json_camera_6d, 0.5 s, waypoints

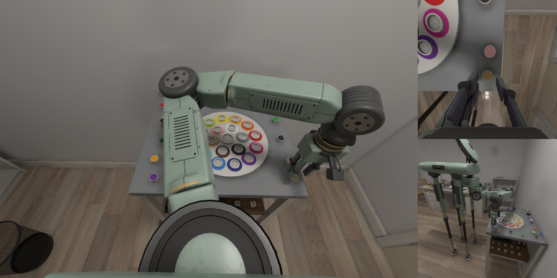R 272 95 511, 0 60 80, 100 2 -1, 36. Base. Head 1 53. Camera 1325, 0 -60 -80
{"arm": {"position": [0.272, 0.095, 0.511], "rotation": [0.019, -0.798, 0.602, 1.000, 0.017, -0.010], "gripper": 0.036}, "base": [0.000, 0.000, 0.000], "head": [0.016, 0.925]}

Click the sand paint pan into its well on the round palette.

{"arm": {"position": [0.272, 0.113, 0.533], "rotation": [0.019, -0.798, 0.602, 1.000, 0.017, -0.010], "gripper": 0.036}, "base": [0.000, 0.000, 0.000], "head": [0.014, 0.924]}
